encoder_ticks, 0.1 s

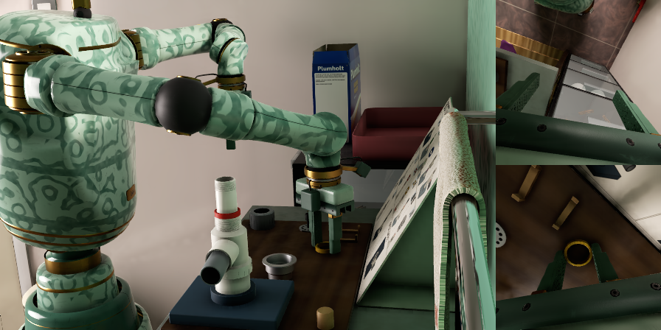R joints 95 25 -107 71 -112 83 -23, 587 -170 27, 0 0 -100, 71 -71 0, 39. L joints 104 53 -95 135 123 -105 115, 364 192 153, 0 0 -100, 0 100 0, 110. Torso joints 269. Base. Camera 634 -1375 514, -15 95 -26, 99 14 -6
3134,2329,827,2852,779,2992,1792,39,3235,2649,962,3588,3445,856,3361,110,269,0,0,2048

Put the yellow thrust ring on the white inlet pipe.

3160,2352,826,2886,781,3011,1792,29,3235,2649,962,3589,3446,856,3361,110,269,0,0,2048
